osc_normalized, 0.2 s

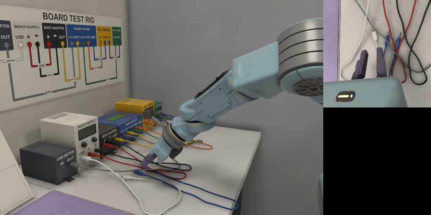R 625 162 67, 69 14 -71, 20 -98 0, 22. Base. Camera 279 797 393, 42 -88 -24, -90 -43 0

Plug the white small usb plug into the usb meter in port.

[0.106, 0.013, -0.103, 0.001, -0.003, 0.046, 0.40, 0.000, 0.000, 0.000]
